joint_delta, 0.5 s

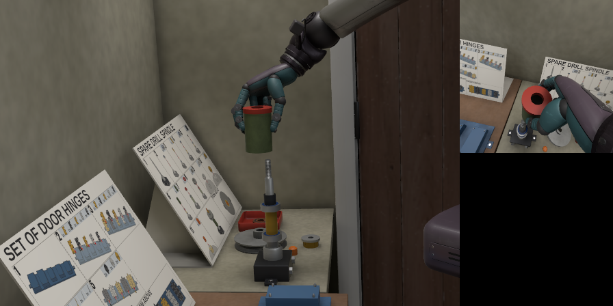R joints -1 18 3 96 50 53 -47, 521 182 305, -26 38 -89, 83 56 0, 45, tips 14 17 124, 24 76 125, 6 77 125, -10 43 56, -22 42 51. Torso joints 674. Base. Camera -562 1080 559, 78 -59 -21, -61 -79 -7

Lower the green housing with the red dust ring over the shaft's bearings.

R498456502551506488509486t506547482i498476494m499475492r500499500l501500500 B500500500
